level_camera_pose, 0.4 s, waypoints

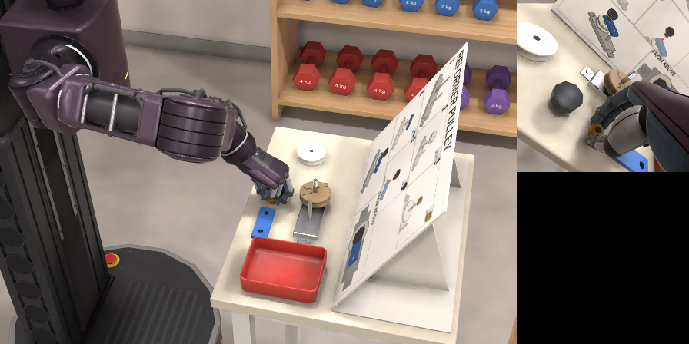R -3 1050 1076, 2 100 -1, 97 -2 -26, 13, tips 13 25 104, 21 49 106, 5 51 105, -9 36 47, -18 35 43. Base. Camera 1063, -2 68 74, 100 3 0
R499763519502600499597498474013t500500500i500500500m500500500r500500500l500500500 B500500500

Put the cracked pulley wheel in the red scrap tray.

R500756519502600502597498477069t500472500i499530500m500528500r500498505l500498504
